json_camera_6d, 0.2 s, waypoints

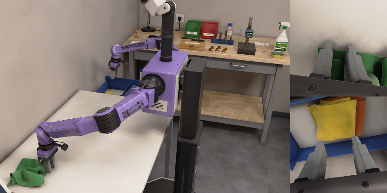R -232 -153 2323, -14 85 52, -30 46 -84, 44. L -457 343 1498, -2 89 46, -30 43 -85, 24. Base. Camera 1159, 2 -89 -46
{"right": {"position": [-0.232, -0.153, 2.323], "rotation": [0.944, 0.270, -0.189, -0.299, 0.461, -0.835], "gripper": 0.044}, "left": {"position": [-0.457, 0.343, 1.498], "rotation": [0.954, 0.152, -0.259, -0.299, 0.433, -0.850], "gripper": 0.024}, "base": [0.000, 0.000, 0.000]}

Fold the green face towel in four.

{"right": {"position": [-0.233, -0.153, 2.322], "rotation": [0.944, 0.269, -0.189, -0.299, 0.462, -0.835], "gripper": 0.044}, "left": {"position": [-0.457, 0.345, 1.499], "rotation": [0.954, 0.150, -0.260, -0.300, 0.434, -0.850], "gripper": 0.024}, "base": [0.000, 0.000, 0.000]}
